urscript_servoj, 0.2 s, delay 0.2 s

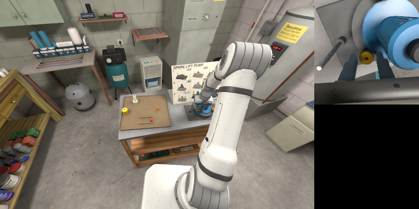R joints 14 35 107 -2 36 170, 566 -129 81, 2 -2 -100, -4 -100 2, 34. Torso joints 500. Base. Camera 3 155 730, 67 4 -74, 6 -100 0
servoj([0.2423, 0.6150, 1.8720, -0.0299, 0.6320, 2.9629])
rq_move(175)
set_torso([0.500])
set_base([0.000, 0.000, 0.0000])

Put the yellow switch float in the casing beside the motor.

servoj([0.2360, 0.5157, 1.9605, -0.0216, 0.6259, 2.9380])
set_base([0.000, 0.000, 0.0001])
